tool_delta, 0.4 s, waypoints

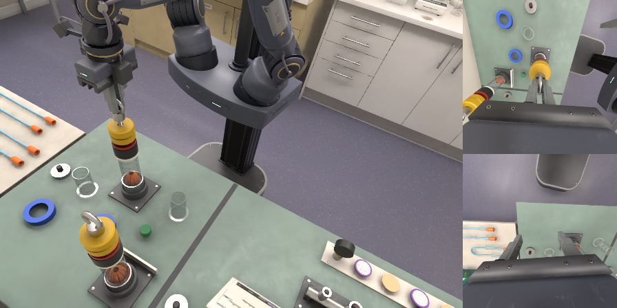R -284 520 708, 0 100 0, 93 0 -36, 74. L -197 427 494, 0 100 0, 45 0 89, 9. Camera 762, 9 74 66, 99 -12 0

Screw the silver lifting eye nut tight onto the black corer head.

R500500500500500500500 L500500514500500500491
